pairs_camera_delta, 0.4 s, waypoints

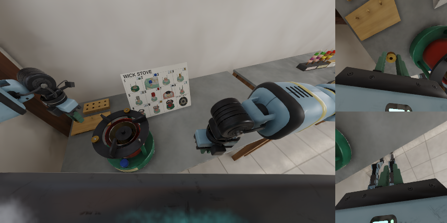R 143 145 421, -1 63 78, 100 -4 4, 12. L -417 34 519, 0 63 77, 95 24 -19, 26. Base. Camera 619, 0 -64 -77

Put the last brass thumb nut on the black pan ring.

R: position x=+0 y=+0 z=+0 | L: position x=+123 y=-11 z=-85 rotation rx=-0.7 ry=-17.0 rz=-20.6 grip=-8
